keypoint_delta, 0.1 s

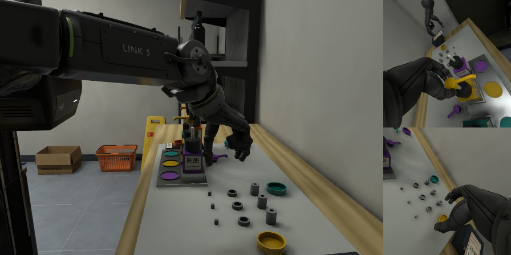R 67 183 500, 0 100 0, 88 0 48, 59, tips 13 3 104, 20 75 105, 5 75 105, -8 33 55, -18 32 50. L 0 173 855, 1 100 0, -35 1 94, 24, tips 13 -19 104, 20 -55 106, 5 -55 105, -9 -36 47, -18 -35 43. Base. Camera 1217, 0 24 97, 100 0 0

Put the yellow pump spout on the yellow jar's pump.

R500500500496500498504500502t500500500i500500500m500499500r500500500l500500500 L500500500498499505502499496t500501500i500499500m500499500r500500500l501501500 B500500500
